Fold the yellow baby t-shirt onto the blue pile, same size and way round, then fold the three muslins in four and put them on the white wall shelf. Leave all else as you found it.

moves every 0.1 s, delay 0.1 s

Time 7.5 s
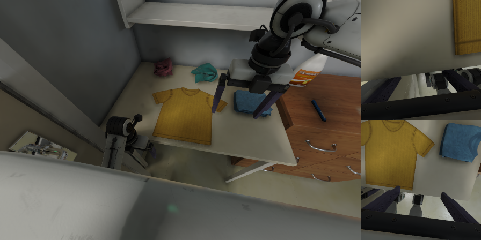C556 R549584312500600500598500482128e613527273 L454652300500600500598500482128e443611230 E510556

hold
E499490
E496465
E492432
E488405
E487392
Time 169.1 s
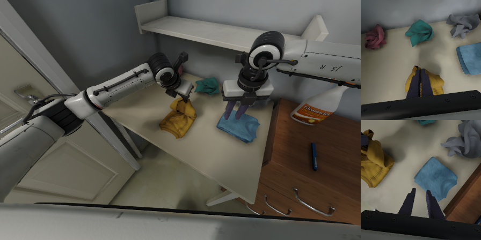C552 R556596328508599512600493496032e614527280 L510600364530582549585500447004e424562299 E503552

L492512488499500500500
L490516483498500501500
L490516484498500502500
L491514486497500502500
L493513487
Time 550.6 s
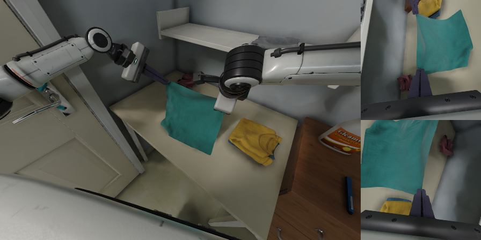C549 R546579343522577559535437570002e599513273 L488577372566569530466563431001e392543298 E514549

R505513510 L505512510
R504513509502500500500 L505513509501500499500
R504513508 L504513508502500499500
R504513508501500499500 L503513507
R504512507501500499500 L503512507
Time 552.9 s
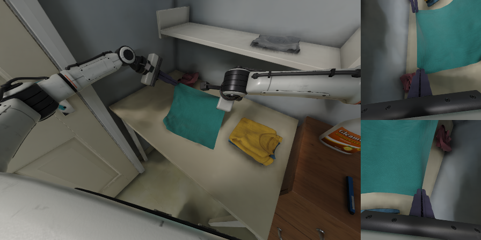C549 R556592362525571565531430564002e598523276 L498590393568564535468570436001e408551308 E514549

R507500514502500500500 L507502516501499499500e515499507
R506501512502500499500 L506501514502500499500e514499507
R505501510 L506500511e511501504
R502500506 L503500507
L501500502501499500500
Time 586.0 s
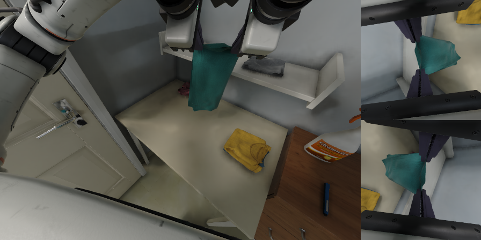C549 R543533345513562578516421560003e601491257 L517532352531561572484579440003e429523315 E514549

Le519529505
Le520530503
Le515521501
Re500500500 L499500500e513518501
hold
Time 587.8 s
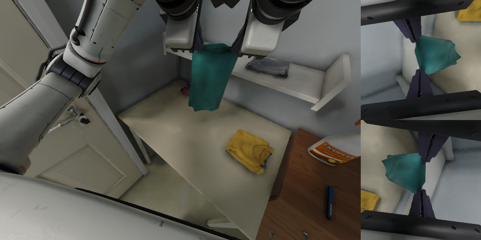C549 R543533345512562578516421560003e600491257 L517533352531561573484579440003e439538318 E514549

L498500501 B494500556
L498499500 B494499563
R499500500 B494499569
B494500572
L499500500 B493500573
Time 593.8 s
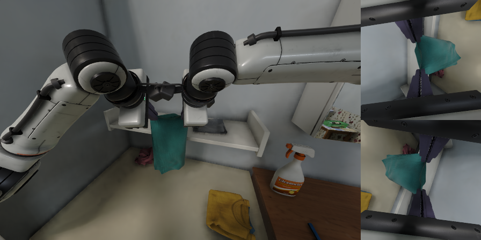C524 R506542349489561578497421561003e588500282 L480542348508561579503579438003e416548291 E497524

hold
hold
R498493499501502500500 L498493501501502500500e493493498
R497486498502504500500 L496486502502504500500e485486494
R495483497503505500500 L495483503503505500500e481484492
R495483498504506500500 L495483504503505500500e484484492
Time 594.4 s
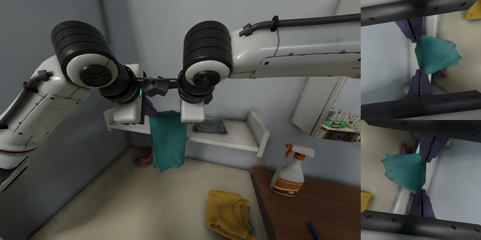C524 R505538348492560580499420560003e585499282 L479538348511559580501580440003e413545290 E497524

R496482499504506499500 L496483505503505500500e486490493
R496481500503506499500 L496482505504506500500
R496481501504507500500 L496480506504507500500
R496480502504507500500 L496479508504507500500
R496478504504507500500 L496478510504506500500
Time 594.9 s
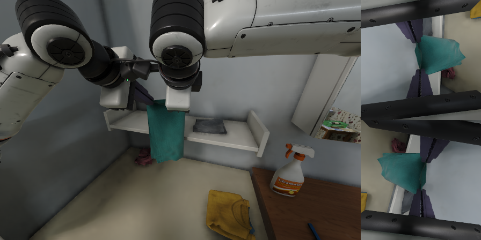C524 R503528348502554584506416554003e576493280 L477528351520554582494584446003e407539287 E497524

R496477506504507500500 L497477512504506499500
R497476510505507499500 L498476516504507499500
R498477513505507499500 L499477519505507499500
R500482515504507499500 L501482521505507499500e505503503
R503487516504506499500e485498497 L504487522504506499500e508504505
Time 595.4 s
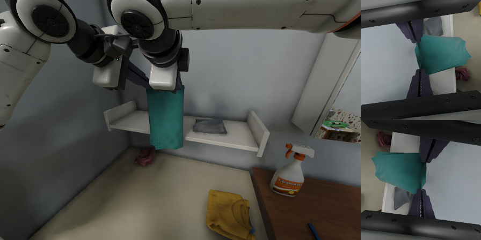C524 R501515354515548587512412546003e565490278 L476515360531547582489588454003e405537286 E497524

R505492519e493500500 L506493523
R507495522502501500500e499503504 L507495524502501500500
R508497525 L508497525
R508498526501500500500 L507498525
R507499525 L507499524
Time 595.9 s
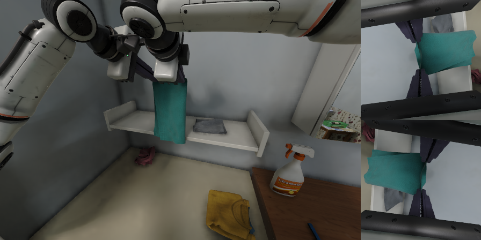C524 R504512364519545587513411543003e561491279 L479512372536545582487589457003e412537289 E497524

R507499523 L507499522502500499500
R506499521501500500500 L506499521
R506500519 L505500519
R505500517 L504500517
R505499516 L505500516
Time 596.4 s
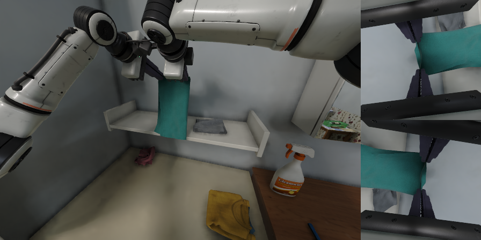C524 R508512378519544588513410542003e560495283 L483512385536544582487590458003e419535291 E497524

R504500515 L504499515
R504500514 L504499514
R503500508 L503500508
hold
hold
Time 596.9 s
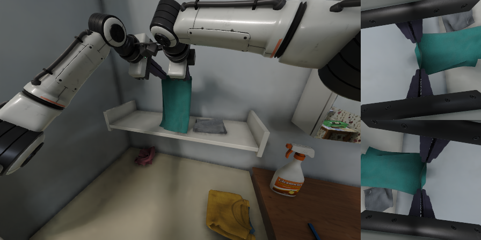C524 R510512384519544588513410542003e559498285 L485512392536544582488590458003e425532293 E497524

hold
hold
hold
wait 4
R501502504 L500503504
R502505508e499501501 L501505508
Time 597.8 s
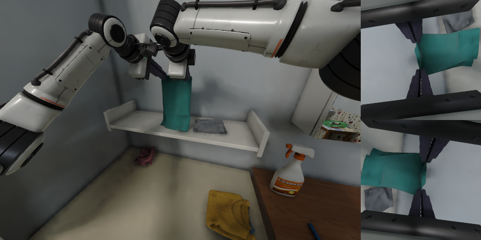C524 R510512384519544588513410542003e559498285 L485512392536543583488590458003e425533293 E497524

R502507510e499502501 L502507510500499501500
R502506510 L502507510
R502507510 L502507510
R501509510 L501509510
R501510511 L501510511
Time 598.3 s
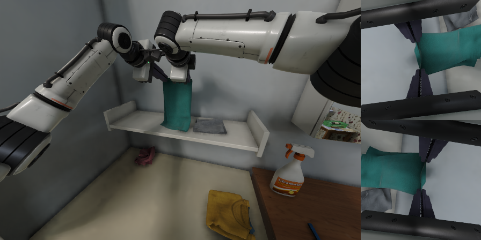C524 R511515389519544588513410542003e558500287 L486515397535544583487590458003e428533294 E497524

R502511511 L502511511
R502512511 L502512511
R502513511 L501513511
R502515511 L501515511
R501515511 L501516511
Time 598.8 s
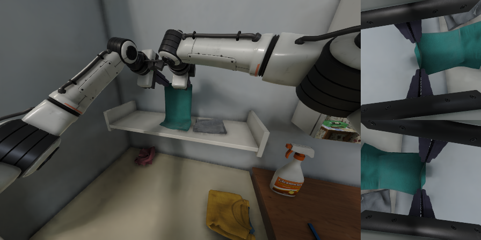C524 R512522395519544588513410542003e556504290 L487522403535544583487590458003e431535294 E497524

R501515510 L501516510
R501516508 L500516509
R500516507 L500516507
R500515506 L500515506
R500514505 L499514505
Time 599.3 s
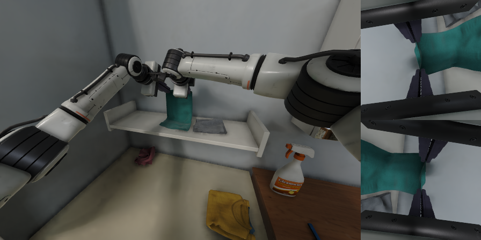C524 R512531401519544588513410542003e556509293 L487531408535544583487590458003e432539295 E497524

R499514503e501503500 L499513503
R499512503 L499512503
R499510502 L499511502
R499511502 L499511502
R499511501 L499510502
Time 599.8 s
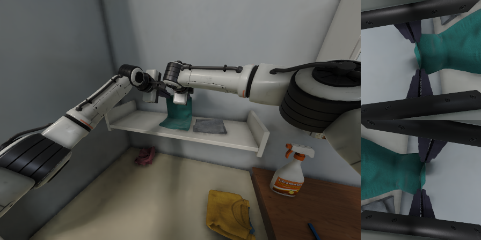C524 R512537403519544588513410542003e555512294 L487537410535544583487590458003e432544295 E497524

L499506501
R500501500
hold
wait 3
L499499500
hold
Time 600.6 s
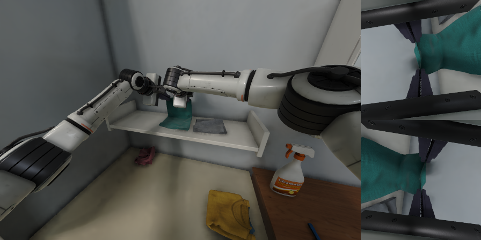C524 R512540403519544588513410542003e555513295 L487541410535544583487590458003e431545295 E497524

hold
hold
hold
R500502497 L499502497
R500504493500499500500 L499504493499499500500
R500504492 L499505491
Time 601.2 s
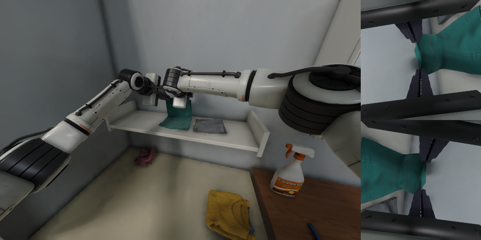C524 R511541402519544588512410542003e556513294 L486541409535544583488590458003e431546295 E497524

R501504491 L500504491
R500506491499500501500 L499506491
R500506491 L499506491499500500500
R500507491499499500500 L499507490
R499508490 L499508490499499501500
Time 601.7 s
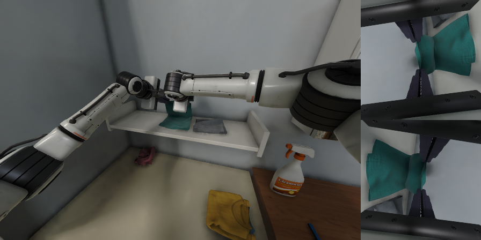C524 R511544397517545588512411543003e560512294 L486544404534545583488589457003e426550294 E497524

R499509490499500501500 L499509490498499501500
R500510490498500501500 L499510490
R499512490498499500500e505497498 L500512489498499500500
R499513491498499500500 L499513489
R500513491 L499513490498499501500
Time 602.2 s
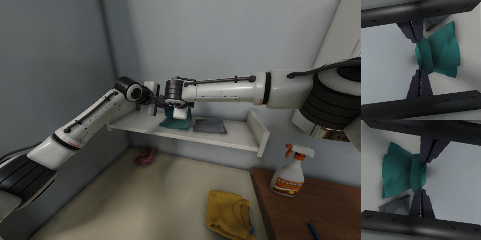C524 R511550392516547587512412545003e564511294 L486550398533547582488588454003e422554293 E497524

R499513490498500501500 L499513491
R500513490497500501500 L499513491498500501500
R499513491497500501500 L499513491497500501500
R499512492497500501500 L499511491497500501500
R500511492 L499511491497500500500
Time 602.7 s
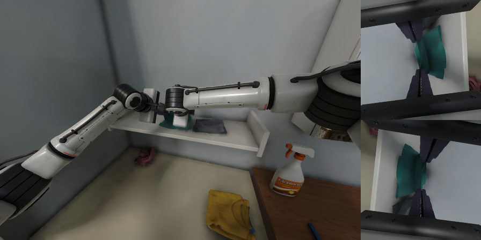C524 R510557386515551585513414549003e566512294 L485557393531551580487586451003e419558291 E497524

R500511492498500501500 L499511492497500500500
R499510493498500501500 L499510493498500501500
R499509493498500500500 L499509494498500501500
R499509494498500500500 L499509494e496500499
R499508494 L499508494498500500500
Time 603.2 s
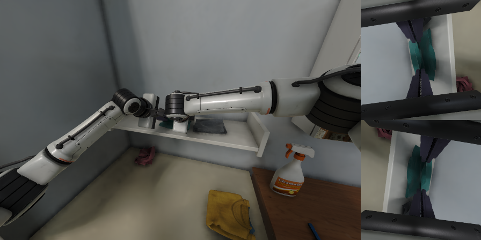C524 R510562382514554583513416552003e567513295 L484562389531554578486584447003e416561290 E497524

R499507495498501501500 L499507495
R500504497 L499504497
R500501499500500500500
L500500500
hold
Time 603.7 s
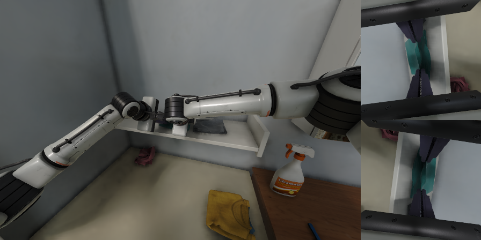C524 R509565380514555582514417554003e568513295 L484565387531556577486583446003e415562289 E497524

R500499500500500500514 L500500500500500501514
R500498500 L500498500
R500496499499500500500 L501497500500501500500
R500496498 L501497499
L500497499
R499500499 L500498499
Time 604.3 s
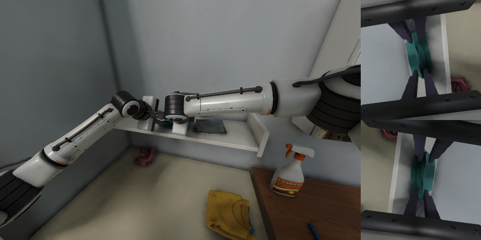C524 R510564380514556582514417554017e568513295 L484564387531556577486583446017e415561289 E497524

R499500499 L500500499
R499500498 L499501498
R499500497 L499501497
R498500495 L499500495
R498501494e498495498 L498500493
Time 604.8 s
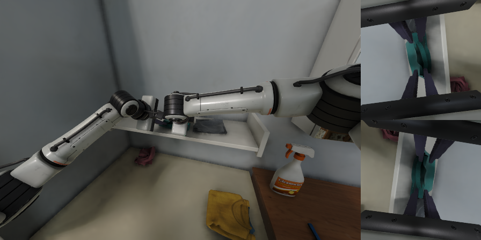C524 R509564379514556582514417555017e568513295 L484564386531556577486583446017e414561289 E497524

R498501492 L497501492
R497501490 L497501491
R497500489 L497500489
R497499488 L497499488
R497497487 L497498487
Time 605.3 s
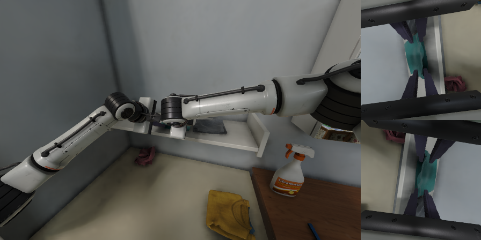C524 R508564374514556582514417554017e567511294 L483564381531556577486583446017e411563287 E497524

R497495486 L497496486
R497492487 L497492487
R498491490 L497491490
R499495494 L499494494
hold
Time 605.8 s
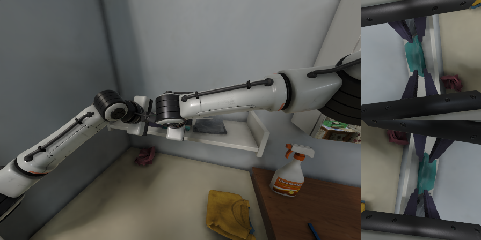C524 R506561367514556582514417554017e568508292 L481561374531555577486583446017e407562285 E497524

hold
hold
hold
L501500500
hold
hold
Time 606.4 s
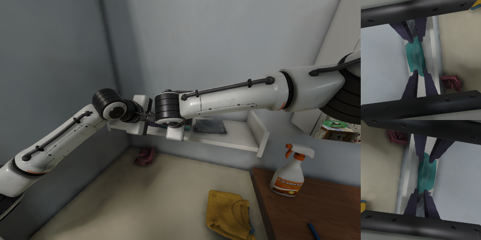C524 R506560367514556582514417555017e568508292 L481560373531556577486583446017e407562285 E497524

hold
R502496496502499503500 L497501490496499502500
R505492493504498506500 L495502481493497503500
R507490492504497507500 L494501479493496503500
R505491493504497508500 L494503482492497503500
R503494494504496508500 L495504487492497503500
